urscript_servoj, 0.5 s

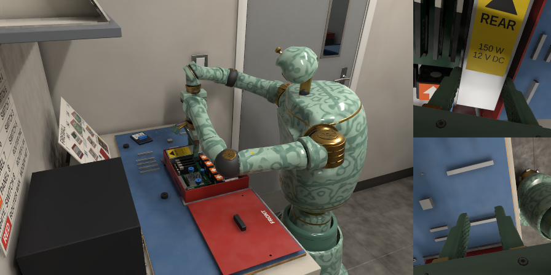R joints 109 43 -76 96 148 -137 -5, 533 -232 128, -1 -1 -100, -94 -35 1, 35. L joints 95 10 -69 86 -140 119 52, 534 -25 70, 5 -20 -98, 34 -92 21, 54. Torso joints 223. Base. Camera 503 1087 703, -2 -89 -46, -100 2 1
servoj([1.8977, 0.7564, -1.3339, 1.6702, 2.5780, -2.3883, -0.0873]) # right
rq_move(175) # right
servoj([1.6606, 0.1788, -1.2049, 1.5006, -2.4403, 2.0778, 0.9151]) # left
rq_move(131) # left
set_torso([0.223])
set_base([0.000, 0.000, 0.0000])

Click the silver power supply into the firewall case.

servoj([1.6458, 0.1832, -1.2102, 1.5096, -2.4484, 2.0640, 0.9231]) # left
rq_move(154) # left
set_base([0.000, 0.000, -0.0004])
